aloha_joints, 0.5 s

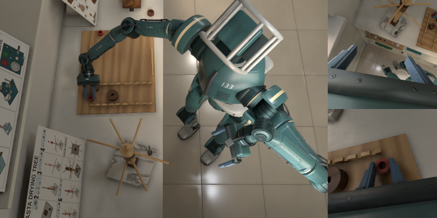R joints 44 58 -74 43 -26 56 -107, 508 -457 25, 47 61 -64, 79 -61 -1, 31. L joints 133 75 -82 135 -64 89 -144, 313 218 474, 46 -27 -85, -52 -85 -1, 110. Torso joints 491. Base. Camera 652 295 1614, -24 -26 -94, -76 65 1
[2.320, 1.313, -1.424, 2.362, -1.115, 1.552, -2.520, 1.00, 0.773, 1.018, -1.300, 0.754, -0.461, 0.983, -1.871, 0.28, 0.491, 0.000, 0.000, 0.000]

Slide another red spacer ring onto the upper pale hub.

[2.320, 1.314, -1.424, 2.362, -1.115, 1.552, -2.521, 1.00, 0.914, 1.248, -1.322, 1.153, -0.600, 0.913, -1.600, 0.00, 0.491, 0.000, 0.000, 0.000]
